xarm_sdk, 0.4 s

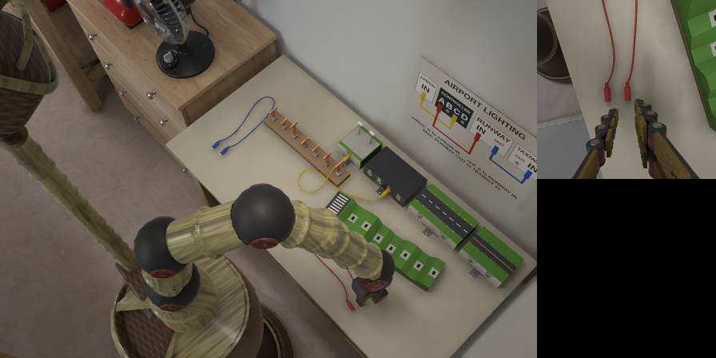R 417 -269 80, 0 0 -100, 99 -13 0, 24. Base. Camera 59 -480 1571, 23 40 -89, 78 -62 -8
arm.set_servo_cartesian([417.5, -269.4, 80.5, -179.9, 0.0, 82.3])
arm.set_gripper_position(156)
base.move(0.0, 0.0, 0.0)

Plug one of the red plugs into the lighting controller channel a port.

arm.set_servo_cartesian([424.7, -244.2, 50.4, -179.9, 0.2, 82.1])
base.move(0.2, 0.0, 0.0)
